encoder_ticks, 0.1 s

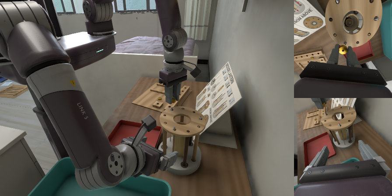R joints 13 57 57 31 -118 -67 -142, 507 -109 226, 5 82 -57, 100 -7 -1, 94. L joints -10 56 -4 110 0 18 167, 454 117 257, 0 0 -100, -40 -92 0, 27. Torso joints 906. Base. Camera 666 -402 598, -46 72 -52, 86 51 -4
2200,2699,2697,2404,703,1287,429,94,1930,2688,1999,3297,2045,2251,3949,27,906,0,0,2048

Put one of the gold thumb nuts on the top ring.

2200,2698,2698,2404,703,1287,429,94,1918,2694,1996,3282,2064,2263,3935,0,906,0,0,2048
